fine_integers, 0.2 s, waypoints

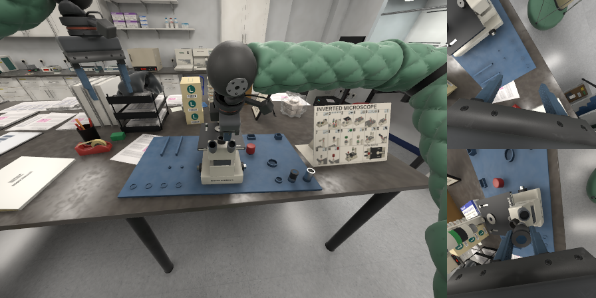R 543 -21 1191, 48 1 -88, -88 -3 -48, 33. L 578 295 1302, 0 0 -100, -73 69 0, 76. Base. Head -1 36. Camera 149 0 1421, 80 -2 -60, -3 -100 0
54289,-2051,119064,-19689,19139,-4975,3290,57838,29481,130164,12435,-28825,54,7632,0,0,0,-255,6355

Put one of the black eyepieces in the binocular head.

53257,2688,117342,-18992,18513,-5790,25,57838,29458,130163,12436,-28830,65,7632,12,15,-2,-256,6354
